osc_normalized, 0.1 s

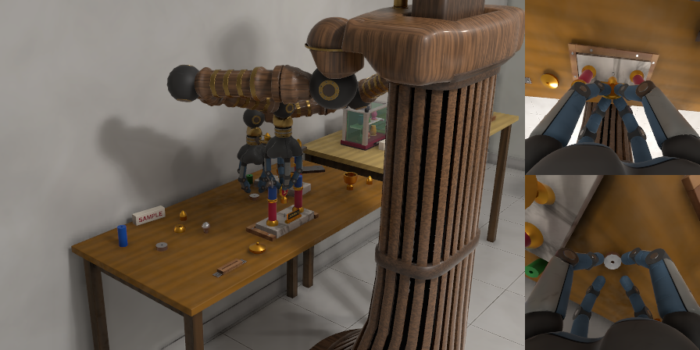R 691 -105 773, 0 1 -100, 0 100 1, 50, tips 0 -35 179, 35 0 179, 0 35 179, -34 0 179. L 451 3 878, -3 1 -100, 78 -62 -2, 15, tips 0 18 179, 17 0 179, 0 -17 179, -16 0 179. Base. Camera -878 1619 1713, 62 -70 -36, -75 -66 -1

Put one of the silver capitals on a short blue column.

[0.000, 0.000, 0.000, 0.000, 0.000, 0.000, 0.48, 0.000, 0.000, 0.000, 0.000, 0.000, 0.000, 0.000, 0.000, 0.000, 0.000, 0.000, 0.000, -0.003, -0.005, -0.041, -0.001, -0.001, -0.049, 0.99, 0.000, 0.000, 0.000, 0.000, 0.000, 0.000, 0.000, 0.000, 0.000, 0.000, 0.000, 0.000, 0.000, 0.000, 0.000]
